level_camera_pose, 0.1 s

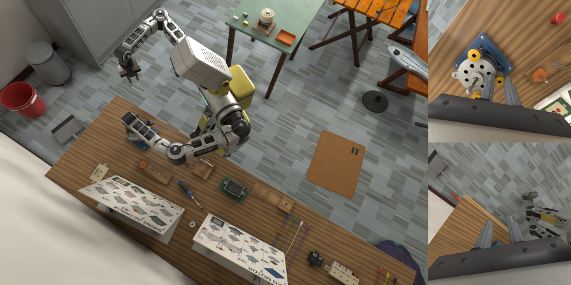R -418 1233 870, 0 100 0, 91 0 41, 30. L -363 1295 543, 0 100 0, 6 0 -100, 21. Base. Camera 1394, 3 93 37, 100 -3 0
R395808468500600500591500541030 L409824386500600500506500400021 B500500500

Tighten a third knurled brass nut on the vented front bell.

L409824386500600500455500411000
